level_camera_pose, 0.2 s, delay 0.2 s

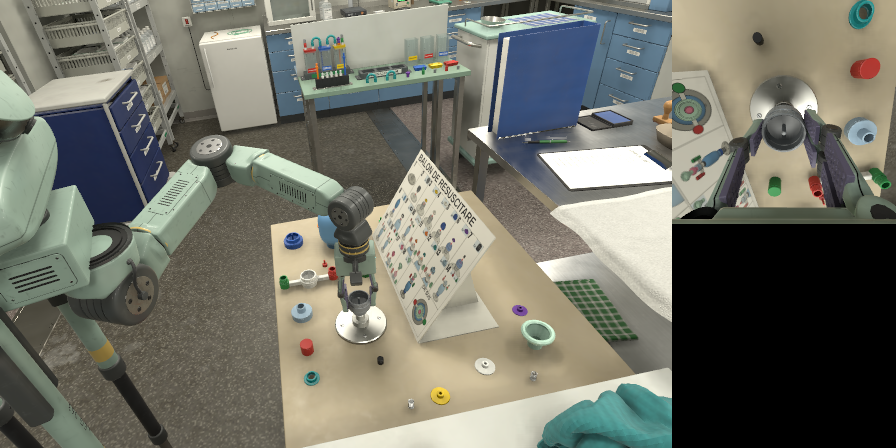R -14 683 686, 0 100 0, -100 0 1, 49. Base. Camera 767, -5 57 82, 100 10 0
R497671421500600500400500501049 B500500500

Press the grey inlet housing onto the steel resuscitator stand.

R497673422500600500400500501040
